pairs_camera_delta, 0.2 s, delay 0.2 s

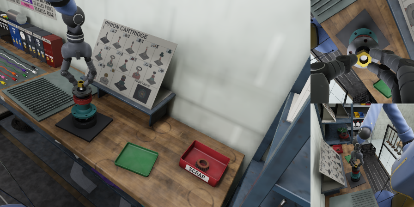R -317 -95 928, -11 80 59, 93 -13 35, 20, tips 0 -21 176, 15 23 178, -15 21 177. Base. Camera 744, 11 -80 -59

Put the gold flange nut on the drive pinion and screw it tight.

position x=-2 y=+8 z=+5 rotation rx=+0.1 ry=-0.1 rz=+0.0 grip=-14 thumb thumb_x=+0 thumb_y=+17 thumb_z=-7 index index_x=+0 index_y=-16 index_z=-6 middle middle_x=+0 middle_y=-13 middle_z=-4 | base forward=+0 left=+0 turn_left=+0.0
